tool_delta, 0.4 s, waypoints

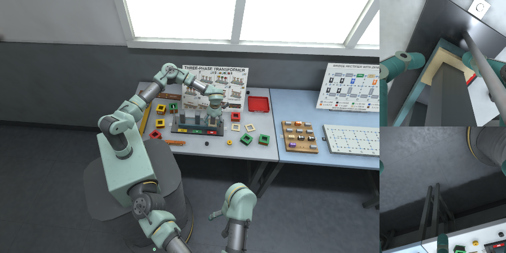R 133 923 221, 0 100 0, -51 0 86, 142, tips 0 -82 147, 71 41 147, -71 41 147. L 111 1112 853, -1 100 2, 80 2 -60, 56, tips 0 35 147, 28 -17 146, -34 -21 146. Base. Camera 1175, -3 81 59, 100 3 0

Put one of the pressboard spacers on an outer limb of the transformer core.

R500499500500499500500t500500500m500500500 L500500503500500500509t500505500i504497500m496498500 B500501499
